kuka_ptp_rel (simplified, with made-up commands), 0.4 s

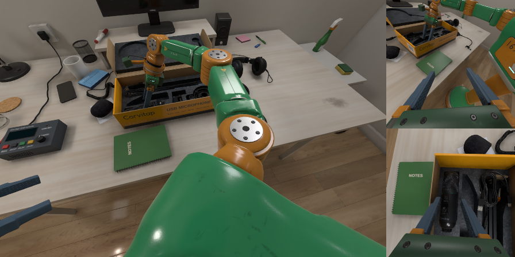R joints 80 59 -80 58 -73 75 -48, 459 -303 90, 24 36 -90, 70 -71 -10, 51. L joints 71 45 -48 87 -54 90 -38, 354 56 237, -21 -81 -54, -95 5 29, 80. Torso joints 712. Camera 90 -61 517, 27 -46 -85, -86 -51 0

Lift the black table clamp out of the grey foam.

R: PTP_REL {A1 8.67, A2 -0.85, A3 -2.90, A4 -5.87, A5 -8.66, A6 12.71, A7 -2.29}
R: GRIP(43.7)
L: PTP_REL {A1 0.02, A2 -0.05, A3 -0.02, A4 -0.09, A5 -0.02, A6 0.02, A7 -0.02}
